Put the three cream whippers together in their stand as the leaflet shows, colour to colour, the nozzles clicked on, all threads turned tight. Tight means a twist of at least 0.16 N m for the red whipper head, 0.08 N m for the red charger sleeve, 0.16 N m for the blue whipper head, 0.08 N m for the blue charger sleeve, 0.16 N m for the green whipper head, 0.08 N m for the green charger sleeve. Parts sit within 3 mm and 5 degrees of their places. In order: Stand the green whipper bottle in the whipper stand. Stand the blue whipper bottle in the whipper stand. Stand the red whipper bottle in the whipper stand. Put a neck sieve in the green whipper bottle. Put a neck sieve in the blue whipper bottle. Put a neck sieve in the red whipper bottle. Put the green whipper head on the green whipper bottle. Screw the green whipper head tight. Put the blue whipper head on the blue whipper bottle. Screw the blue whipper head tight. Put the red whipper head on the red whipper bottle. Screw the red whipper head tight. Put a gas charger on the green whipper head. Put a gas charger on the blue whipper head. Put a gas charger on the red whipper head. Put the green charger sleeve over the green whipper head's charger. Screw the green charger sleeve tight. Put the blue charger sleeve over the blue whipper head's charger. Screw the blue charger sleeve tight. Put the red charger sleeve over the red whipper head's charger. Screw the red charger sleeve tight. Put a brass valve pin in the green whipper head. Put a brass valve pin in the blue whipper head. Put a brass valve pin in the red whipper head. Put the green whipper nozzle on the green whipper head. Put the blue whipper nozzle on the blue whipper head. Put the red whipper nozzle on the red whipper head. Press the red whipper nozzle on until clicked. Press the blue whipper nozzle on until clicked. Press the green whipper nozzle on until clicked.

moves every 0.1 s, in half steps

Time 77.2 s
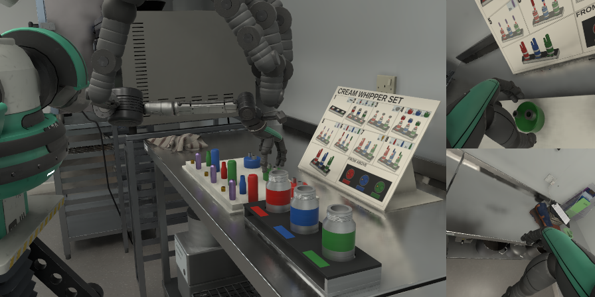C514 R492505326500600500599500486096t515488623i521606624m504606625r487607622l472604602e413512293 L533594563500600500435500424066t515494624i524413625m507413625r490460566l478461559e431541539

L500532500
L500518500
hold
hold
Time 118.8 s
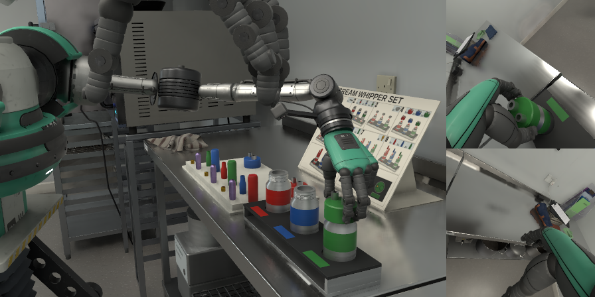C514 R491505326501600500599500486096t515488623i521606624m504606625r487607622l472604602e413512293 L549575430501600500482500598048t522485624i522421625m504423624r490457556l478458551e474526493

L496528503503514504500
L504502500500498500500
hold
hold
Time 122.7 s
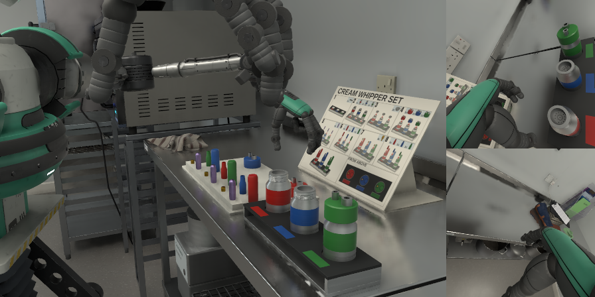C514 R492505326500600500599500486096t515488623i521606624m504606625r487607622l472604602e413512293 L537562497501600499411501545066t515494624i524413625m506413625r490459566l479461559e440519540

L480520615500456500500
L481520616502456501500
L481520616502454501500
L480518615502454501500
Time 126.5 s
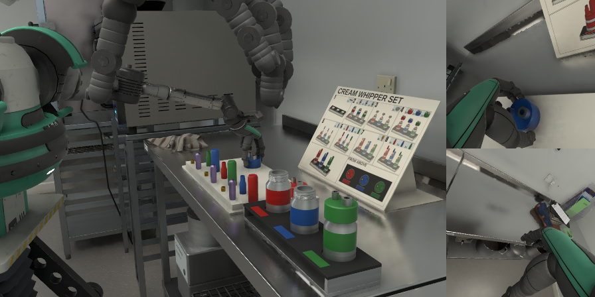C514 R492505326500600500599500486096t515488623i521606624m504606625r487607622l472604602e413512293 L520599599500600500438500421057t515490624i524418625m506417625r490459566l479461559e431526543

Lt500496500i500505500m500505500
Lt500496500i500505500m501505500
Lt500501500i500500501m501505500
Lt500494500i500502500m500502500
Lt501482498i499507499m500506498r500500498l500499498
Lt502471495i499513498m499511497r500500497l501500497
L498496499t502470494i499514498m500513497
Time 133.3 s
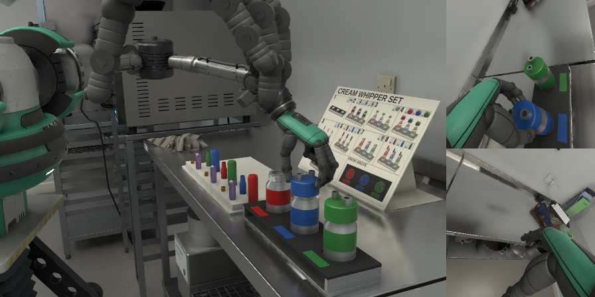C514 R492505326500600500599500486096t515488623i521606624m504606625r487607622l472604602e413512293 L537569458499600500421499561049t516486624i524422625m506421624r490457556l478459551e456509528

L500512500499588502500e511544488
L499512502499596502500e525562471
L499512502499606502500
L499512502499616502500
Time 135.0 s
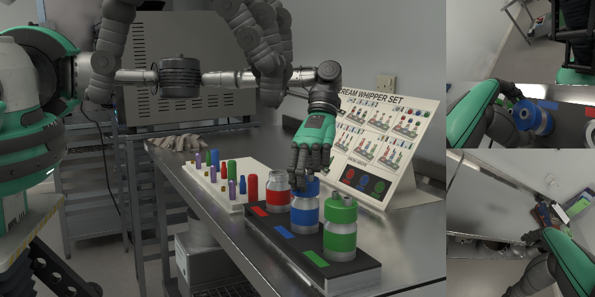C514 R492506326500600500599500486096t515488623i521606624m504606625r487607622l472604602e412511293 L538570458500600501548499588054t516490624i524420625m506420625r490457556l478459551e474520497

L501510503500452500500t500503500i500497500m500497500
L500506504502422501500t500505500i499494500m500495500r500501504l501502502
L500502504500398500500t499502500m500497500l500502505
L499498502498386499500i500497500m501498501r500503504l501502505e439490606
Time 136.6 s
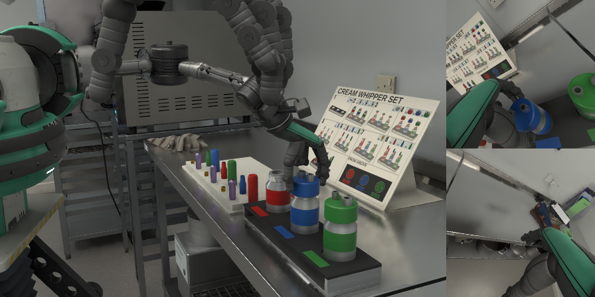C514 R492505326500600500599500486096t515488623i521606624m504606625r487607622l472604602e412511293 L538571458500600498421499439062t515492624i524415625m507415626r490460566l478461559e466512515

L498502499501394503500e546510409
L498500499501412503500
L498498499501444503500
L497500501502474501500
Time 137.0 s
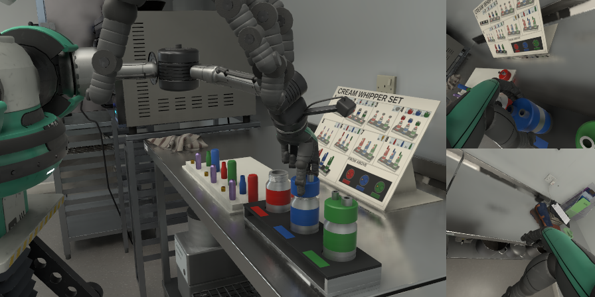C514 R492506326500600500599500486096t515488623i521606624m504606625r487607622l472604602e412511293 L538571458500600499462499407062t515492624i524415625m507415626r490460566l478461559e473514500

hold
L499500502
hold
Lt500495500i500504500m500504500
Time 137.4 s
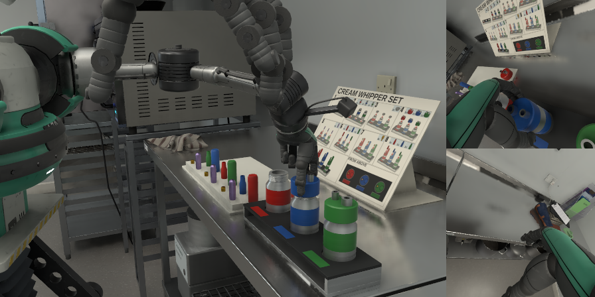C514 R492505326500600500599500486096t515488623i521606624m504606625r487607622l472604602e412511293 L538572458500600500463500407062t515492624i524415625m507415626r490460566l478461559e473514500

L501498498501502503500t500494500i500505500m500505500
L500496500i500505500m500505500
L500496500502500501500t500495500i500505500m500502500
L500498500500506500500t500498500i500501500
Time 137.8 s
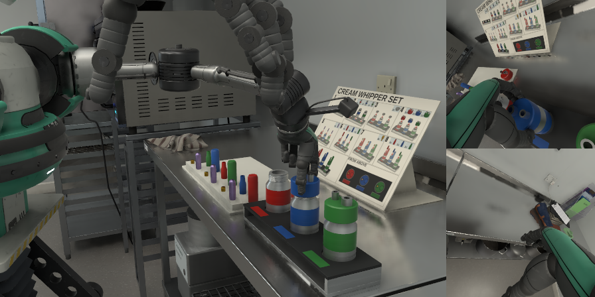C514 R492505326500600500599500486096t515488623i521606624m504606625r487607622l472604602e412511293 L538571458499600500462500407054t515488624i524419626m507419626r490460566l478461559e473514499

L500502500500526500500t501487499i499506500m500507499r500500498l501499499
L500506500500554500500t502476496i499511499m499512497r500500497l501500497
L499508502500584500500t502471494i498515498m499515496l501500497e469488572
L497510501500606500500r500500497l501500497e459488585
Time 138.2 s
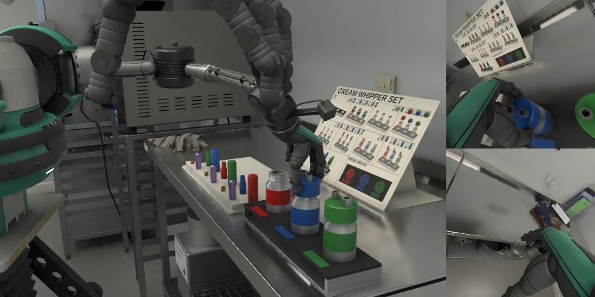C514 R492505326500600500599500486096t515488623i521606624m504606625r487607622l472604602e412511293 L538572458499600501428500431050t516485624i523420625m506420625r490460563l479461557e470513507

L497510501500616500500t501471493i499516497m500515496r500500497l501500497e450492589
L499510502499618502500e446502584
L499510502499618502500r500500497l500500498e446504573
L497510501499616502500e452506558
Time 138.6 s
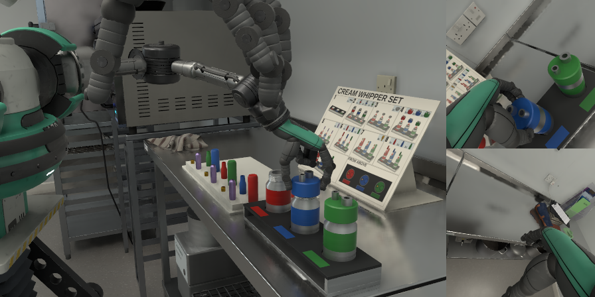C514 R492505326500600500599500486096t515488623i521606624m504606625r487607622l472604602e413512293 L537572458499600501400499505050t515485624i524420625m506420625r490460560l479461554e460512523

L497508501498606499500t502471494i499515498r500499497l500499498e464500540
L499510502498598499500e482506520
L499510502497592501500e493514508
L499510502499588502500r500499498l500499499
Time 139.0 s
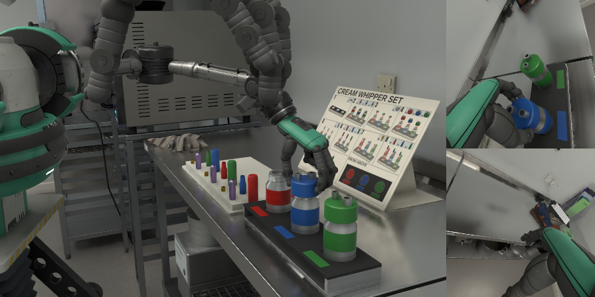C514 R492505326500600500599500486096t515488623i521606624m504606625r487607622l472604602e413512293 L537572458500600500424500566050t515485624i524420625m506420625r490459558l479460552e456512528

L502508501499588502500
L502508501499596502500e530556462
L499510502499606502500r499499499l500499499
L499510502499614502500
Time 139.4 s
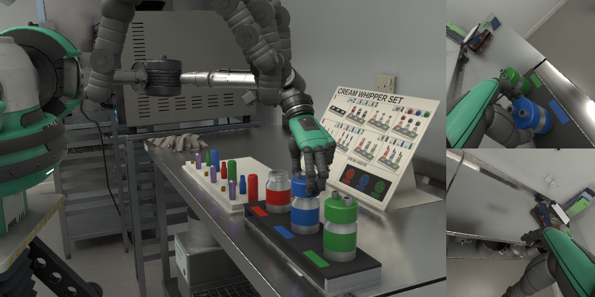C514 R492505326500600500599500486096t515488623i521606624m504606625r487607622l472604602e413511293 L538572458500600501482499598050t515486624i524420625m506421625r490458556l478459551e461521522

L500510500499616502500
L500510500499604502500
L500510500499586502500e547488387
L497508501501554503500e530484421
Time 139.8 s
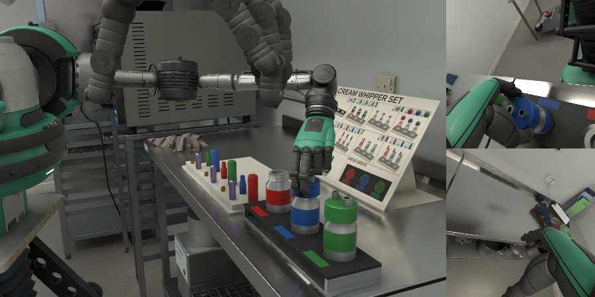C514 R492505326500600500599500486096t515488623i521606624m504606625r487607622l472604602e413511293 L538572458501600500546500589050t515486624i524420625m506421625r490458556l478458551e472521501

L497508501502524501500
hold
L499508502
hold
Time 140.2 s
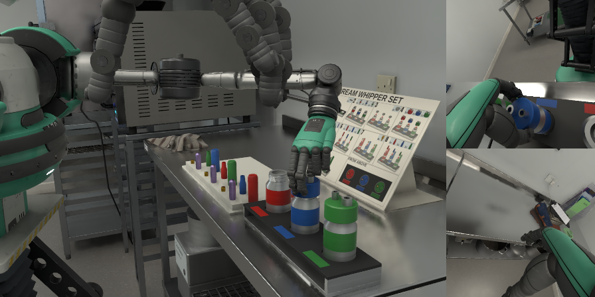C514 R492505326500600500599500486096t515488623i521606624m504606625r487607622l472604602e413512293 L538572458501600501550499586050t515486624i524420625m506421625r490458556l478458551e474520497

hold
L500506500t501482497i499509499m500509498r500499500
L499504502t500497500i500502500m500502500r500499500
Lt500501500i500499500m500499500r500501500
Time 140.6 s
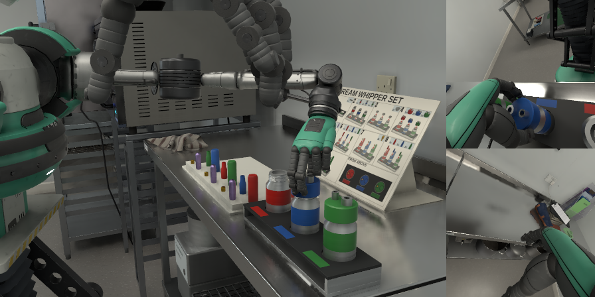C514 R492505326500600500599500486096t515488623i521606624m504606625r487607622l472604602e413512293 L538572458501600501551499586052t515487624i524420625m506420625r490457556l478458551e474520497

L499504502499496502500t500501500i500498500m500498500r500501500
L499500502501478503500t500501500i500498500m500498500
L499496502501452503500t500502500i500498500m500498500
L499494502499420502500t500506500i500495500m500495500r500501502l500501502
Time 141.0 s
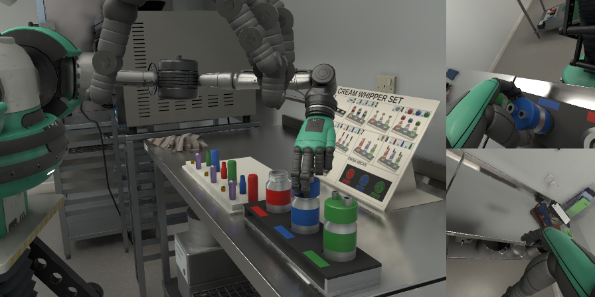C514 R492506326500600500599500486096t515488623i521606624m504606625r487607622l472604602e413512293 L538572458499600501531499595057t515489624i524417625m506417625r490459556l478458551e472520502

L497496501499398502500t500504500i500497500r500501506l500501503e441502614
L497496501498388499500m500497500l501503504
L497498501498386499500t501500500m500501500l501502505
L497498498498394499500m500501500r500500502l500500503e450472566
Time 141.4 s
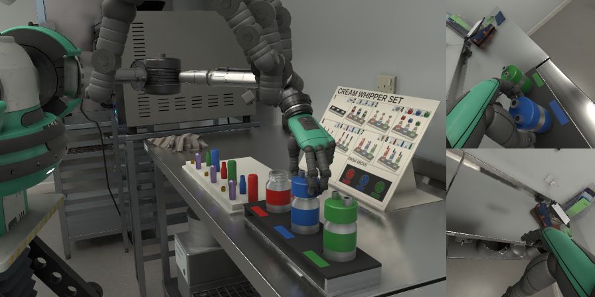C514 R492505326500600500599500486096t515488623i521606624m504606625r487607622l472604602e413511293 L537572459499600500457499590063t515492624i524414625m506414625r490460562l479461556e460520523

L497498496498402499500r500500502l500500503
L499498497498408499500t500499500r500500502
L501500498498410499500r500500502
L501500498500410500500r500500502l501500502
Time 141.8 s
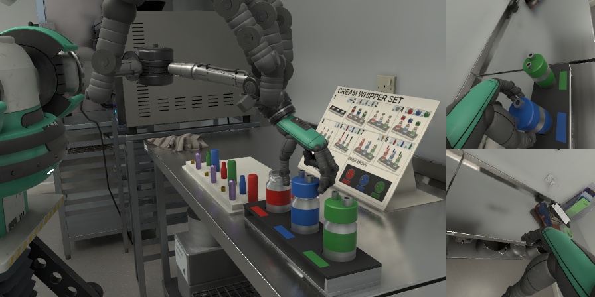C514 R492505326500600500599500486096t515488623i521606624m504606625r487607622l472604602e413512293 L537572458499600499412500548062t515492624i524414625m506415625r490460564l478461558e455513529

L500500500500402500500r500500502
L500500500500394500500
L501498498500388500500
L501498498502384501500
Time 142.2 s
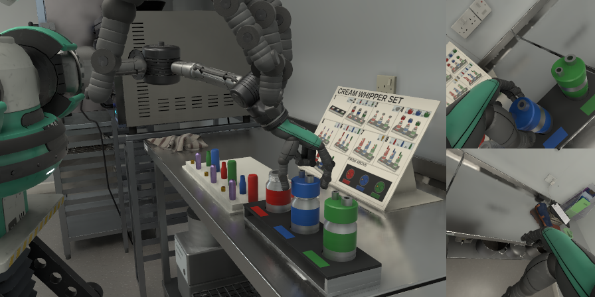C514 R492505326500600500599500486096t515488623i521606624m504606625r487607622l472604602e413511293 L537572458500600498403499478062t515492624i524414625m506415625r490460566l479461560e460512523

L503500499502380501500e560502412
L501502498502380501500
L500500500502392501500
L498500499502410501500
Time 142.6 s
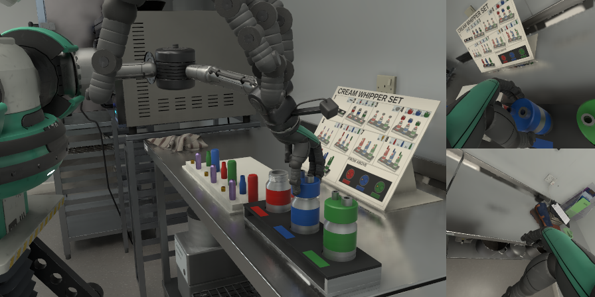C514 R492506326500600500599500486096t515488623i521606624m504606625r487607622l472604602e413512293 L538572458501600499446500416062t515492624i524414625m506415625r490460566l479461560e470514507

L498500499502440501500e523504442
L497500501501472503500
hold
hold
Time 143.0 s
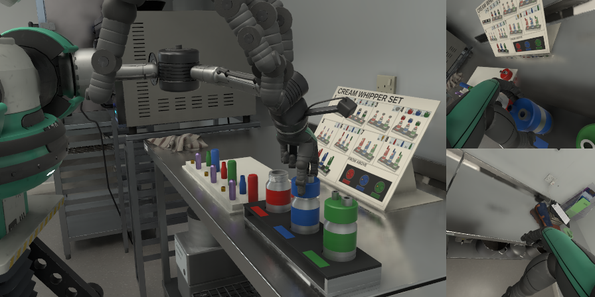C514 R492505326500600500599500486096t515488623i521606624m504606625r487607622l472604602e413512293 L538572458501600500463500407062t515492624i524414625m506415625r490460566l479461560e473514500

hold
L501500498502500501500t500496500i499504500m500503500
Lt500494500i499506500m500505500
hold
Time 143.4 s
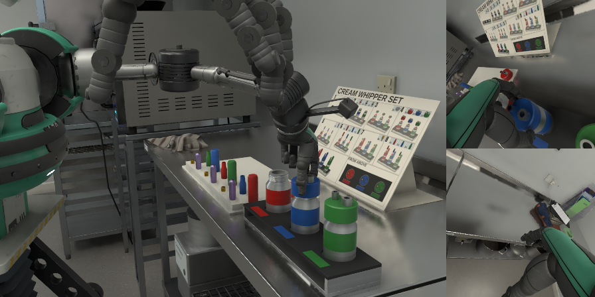C514 R492506326500600500599500486096t515488623i521606624m504606625r487607622l472604602e413512293 L538572458500600501463501407055t515488624i523418625m506418625r490460566l479461560e473514499

L500500500500504500500t500495500i500505500m500505500
L500504500500522500500t500499500i500501500m501500500
L500506500500548500500t500489499i500505500m500505499r500500499l500500499
L500508500500578500500t501478497i499510499m500510498r500500497l500500497
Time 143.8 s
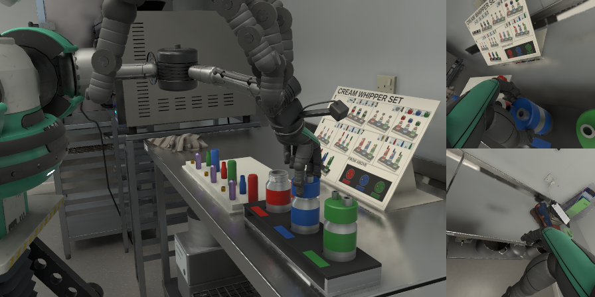C514 R492506326500600500599500486096t515488623i521606624m504606625r487607622l472604602e413512293 L538572458500600501444501417052t515487624i524419625m506419625r490460565l479461559e472514503

L499510502500602500500t502471494i499515498m500514497e459490585
L497510501500614500500m500513497r500500497e449490591
L497508501499618502500t502471494i499515498m500514497r500500497l501499497e445496586
L499508502499618502500e443504578
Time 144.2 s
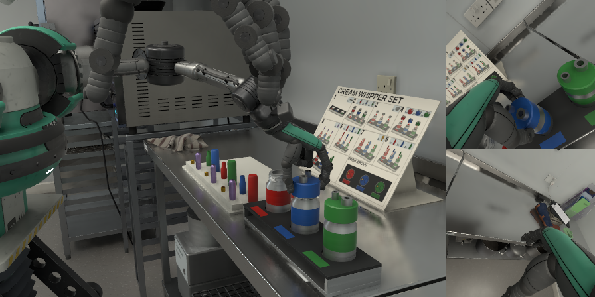C514 R492506326500600500599500486096t515488623i521606624m504606625r487607622l472604602e412511293 L537573458500600501402500481050t515485624i524420625m506420625r490460561l479460556e463512519

L499510502499618502500m500515497r500500497e449506563
L499508502500608500500r500499497l500500498e463498541
L499508502498596499500e477500524
L501508503497588501500r500499497l500500498e490508510
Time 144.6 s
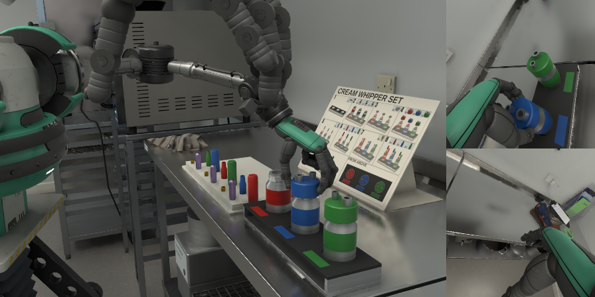C514 R492505326500600500599500486096t515488623i521606624m504606625r487607622l472604602e412511293 L537573458500600500413500550050t515485624i524420625m506420625r490459558l479460553e456512528

L501508503499586502500
L502508501499586502500
L502508501499594502500r499499499l500499499e524556470
L501508503499604502500e537554450
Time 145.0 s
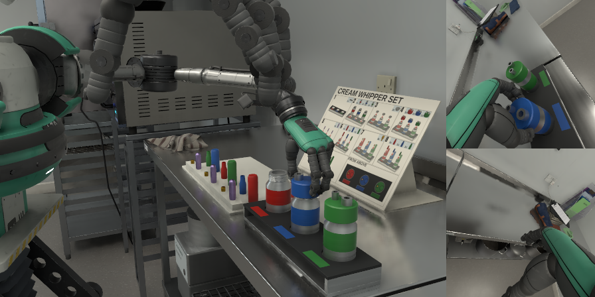C514 R492506326500600500599500486096t515488623i521606624m504606625r487607622l472604602e412511293 L538573458500600500458500591050t516486624i524421625m506420625r490458557l479459552e458518526

L501510503499612502500
L502510501499616502500
L500510500499608502500
L500510500499592502500
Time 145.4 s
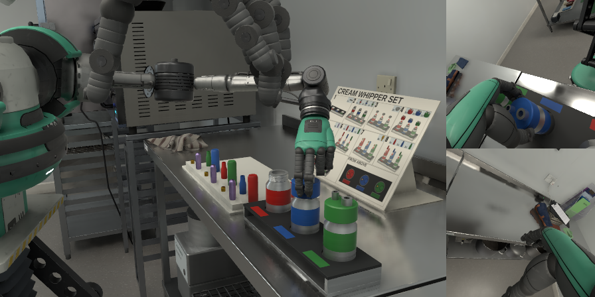C514 R492505326500600500599500486096t515488623i521606624m504606625r487607622l472604602e413511293 L538573458501600500531500595050t516486624i524421625m506420625r490458556l478459551e469522508

L500508500501564503500e536484403
L500508500502532501500
hold
hold
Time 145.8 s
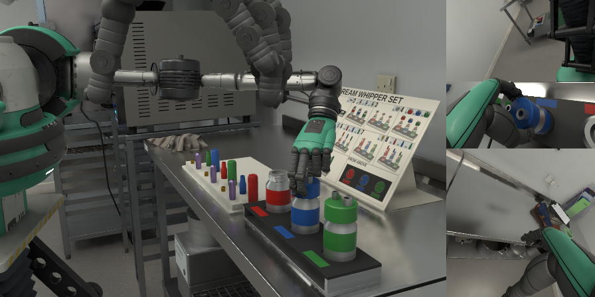C514 R492505326500600500599500486096t515488623i521606624m504606625r487607622l472604602e413511293 L538573458501600500550500587050t516486624i524421625m506420625r490458556l478459551e474520496

L500506500t501477496i499511499m499510498r500499499
L500504500t500492500i500504500m500504500r500499500
L500502500t500501500i500499500m500499500r500501500
L500502500501496503500t500501500i500499500r500501500
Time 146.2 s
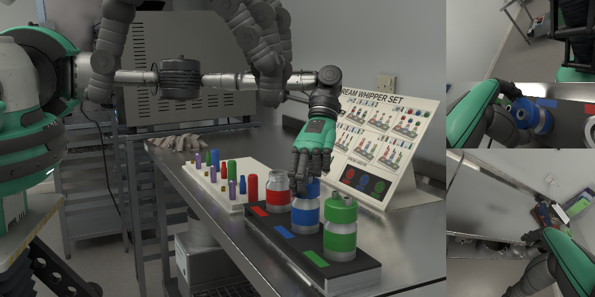C514 R492506326500600500599500486096t515488623i521606624m504606625r487607622l472604602e412511293 L538573458500600500550500587053t516488625i524419625m506419625r490458556l478459551e474520496

L502498501501478503500t500501500i500498500m500498500
L499494502501452503500t500502500i500498500m500498500
L499492502502422501500t500505500i500495500m500495500r500500501l500501501
L498494503500398500500t500504500i499495500r500501504l501502503e440498620
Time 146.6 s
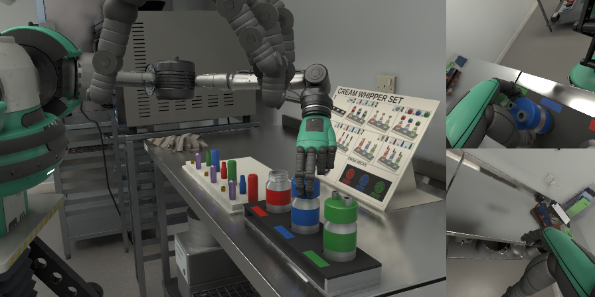C514 R492506326500600500599500486096t515488623i521606624m504606625r487607622l472604602e413511293 L538572458499600502514499599060t516491625i524416625m506415625r490459557l478459552e470521507

L496496503500386500500i499497500m500498500l500501505
L496498500498386499500t499500500i499500500r500501506
L497498496498394499500i500501500r500500505l500500502
L499498497498404499500r500500504l501500502e466466541
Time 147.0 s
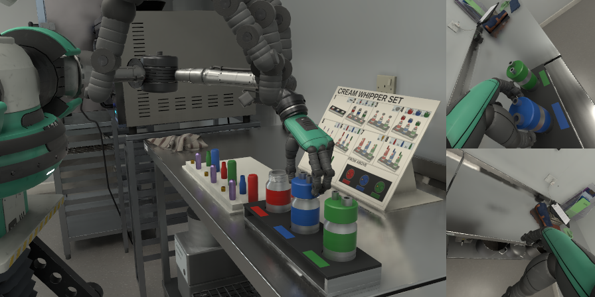C514 R492505326500600500599500486096t515488623i521606624m504606625r487607622l472604602e413512293 L537572459498600500442499582062t515492625i523414625m506414625r490460564l478460556e458518526

L499498497498408499500r500500502
L499498497498410499500r500500502l500500502
L498500499498410499500l500500502
L500500500500404500500
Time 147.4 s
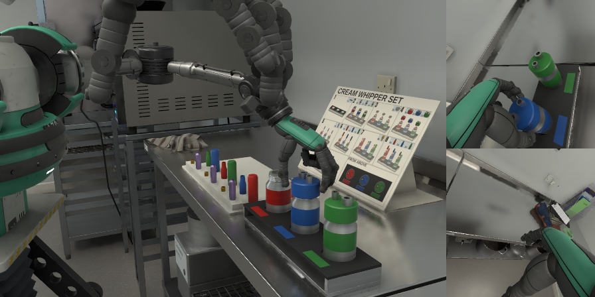C514 R492506326500600500599500486096t515488623i521606624m504606625r487607622l472604602e412511293 L537572458499600499406499533062t515492625i524414625m506414625r490460566l478461559e455512528

L503500499500394500500
L504498497500386500500
L501498498502384501500
L501500498502382501500
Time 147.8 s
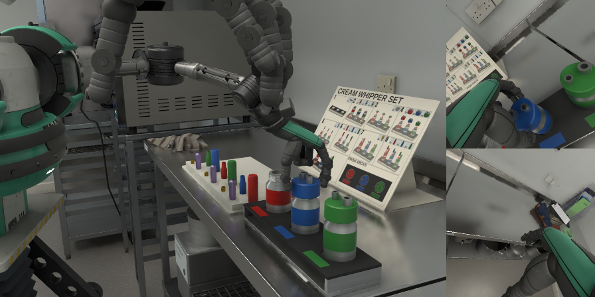C514 R492505326500600500599500486096t515488623i521606624m504606625r487607622l472604602e412511293 L537572458500600498409499459062t515492625i524414625m506414625r490460566l478461559e463512520

L500502500502380501500e554506407
L500500500502392501500
L498498499503410502500
L498502499503440504500
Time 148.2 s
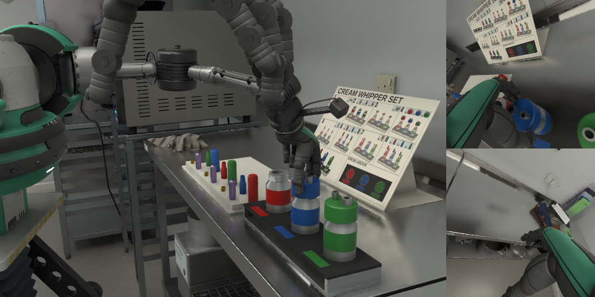C514 R492506326500600500599500486096t515488623i521606624m504606625r487607622l472604602e412511293 L538572458501600500456500410062t515492625i524414625m506414625r490460566l478461559e472514503

L498500499502472501500
hold
L498500503500500500500
L499500502
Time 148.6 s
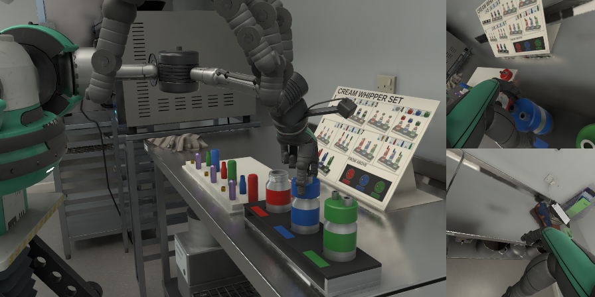C514 R492505326500600500599500486096t515488623i521606624m504606625r487607622l472604602e412511293 L538572458501600500462500407062t515492625i524414625m506414625r490460566l478461559e473515500

Lt500497500i500503500m500503500
L501500498499500502500t500495500i500505500m500505500
Li500505500m500505500
L500500500501500503500t500496500i500505500m500505500
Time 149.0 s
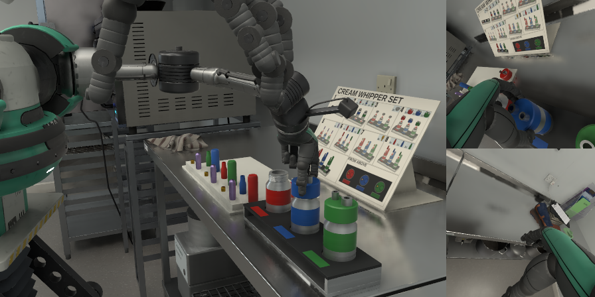C514 R492506326500600500599500486096t515488623i521606624m504606625r487607622l472604602e412511293 L538572458500600500463500407054t515488625i524419625m506419625r490460566l478461559e473515500

L498502499501506503500t500501500i500505500m500500501
L498504499500524500500t500494500i500503500m500502500
L500506500498550499500t501483498i499507499m500508498r500500497l501500498e484490546
L500508500500582500500t502472494i499512498m500513496
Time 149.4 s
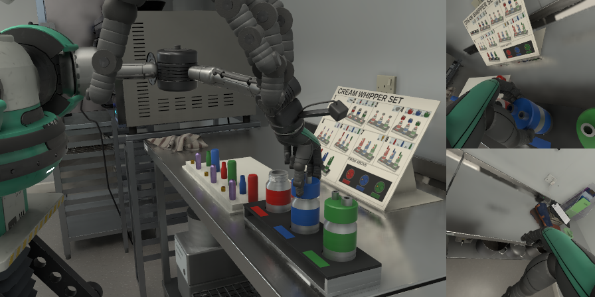C514 R492506326500600500599500486096t515488623i521606624m504606625r487607622l472604602e412511293 L538573458499600500442499418051t515486625i523420625m506420625r490460565l479460558e472515503

L499510502500604500500t501472494i499514498m500514496r500500497l501500497
L499508502500614500500t501471494i499516498m500516497r500500497e449492591
L499508502499618502500r500500497l501500498e446494584
L499508502499618502500r500500497l500500498e445498575
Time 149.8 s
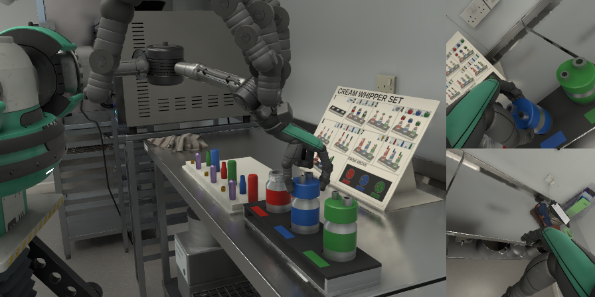C514 R492505326500600500599500486096t515488623i521606624m504606625r487607622l472604602e412511293 L538573458499600501401499483050t515486624i524421625m507420625r490460561l479460555e463512519

L499508502500616500500r500500497l500500498e451504560
L499508502498606499500e464498540
L499508502497596501500t502471493m499515496r500499497l500499498e482502520
L499508502499590502500
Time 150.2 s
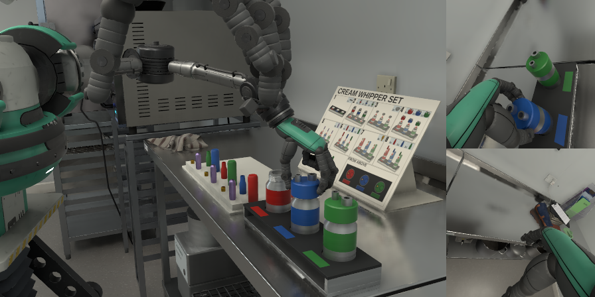C514 R492506326500600500599500486096t515488623i521606624m504606625r487607622l472604602e412511293 L537573458499600500414499552050t515486624i524421625m506420625r490460558l479460553e456512528

L501508503500588500500
L501508503500588500500r500499499l500499498
L501508503499596502500e526554466
L501508503499606502500e540554444
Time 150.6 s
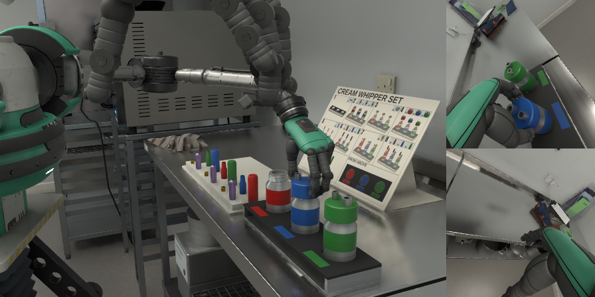C514 R492505326500600500599500486096t515488623i521606624m504606625r487607622l472604602e412511293 L538573458500600501461499592050t516486624i524421625m506421625r490459557l478459551e458518525

L501510503499612502500r499499499e556536419
L501508503501616503500e567512393
L500508500501606503500e563498382
L500508500501588503500
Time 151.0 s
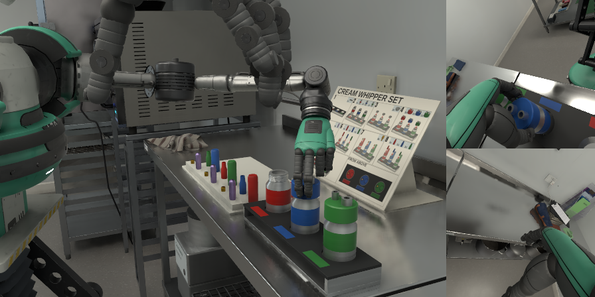C514 R492506326500600500599500486096t515488623i521606624m504606625r487607622l472604602e412511293 L538573458501600501534499594050t516486624i524421625m506421625r490458556l478459551e470522507

L499508502502556501500
L499508502502526501500t500471494r500499500
hold
hold
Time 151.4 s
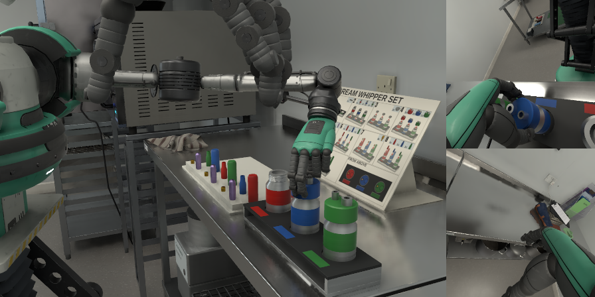C514 R492505326500600500599500486096t515488623i521606624m504606625r487607622l472604602e413511293 L538573458501600501550499587050t516486624i524421625m506421625r490457556l478459551e474521497

hold
L502506501t500481497i499510499m500510498
L502504501t500495500i500502500m500502500
Lt500501500i500499500m500499500
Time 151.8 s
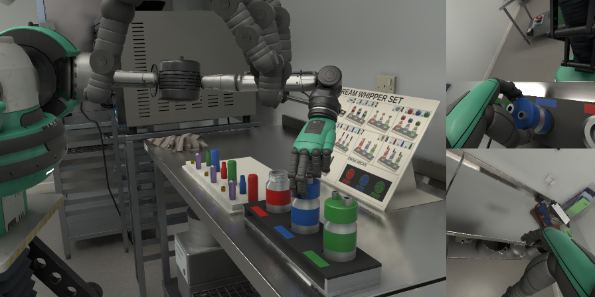C514 R492505326500600500599500486096t515488623i521606624m504606625r487607622l472604602e413511293 L538573458501600501550499587052t516487624i524420625m506420625r490457556l478459551e474521496

L499504502499496502500t500501500i500498500m500499500
L499500502501478503500t500501500i500498500m500498500
L501494503501452503500t500502500i500498500m500498500
L501492503499420502500t500506500i500495500m500494500r500501502l500501501e458506600
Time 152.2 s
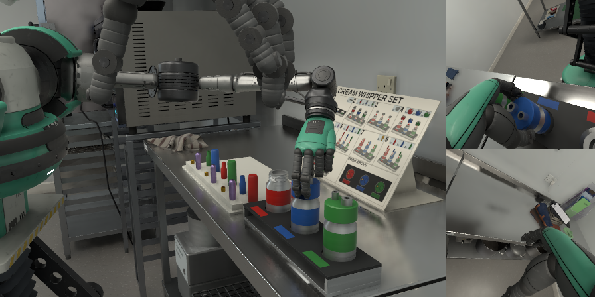C514 R492506326500600500599500486096t515488623i521606624m504606625r487607622l472604602e413511293 L538573459499600501530499595057t516489624i524417625m506417625r490457556l478459551e472522502

L498494503500398500500t500505500i500495500m500495500r500500504l501502505e442502616
L496498503500386500500t500502500m500498500r500501504l500501504
L497500501498384499500i499500500l500501503
L499498497497392498500i500501500r500503504l501501504e450474566
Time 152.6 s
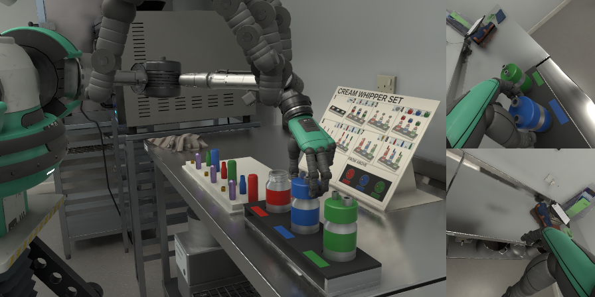C514 R492505326500600500599500486096t515488623i521606624m504606625r487607622l472604602e413512293 L538573459499600501455499590063t516492624i523414625m506414625r490458561l478460555e460521523

L499498497498402499500r500502504l501501504
L499498497498408499500l501500504
L499500497498408499500r500500502
L499498497498408499500r500500502
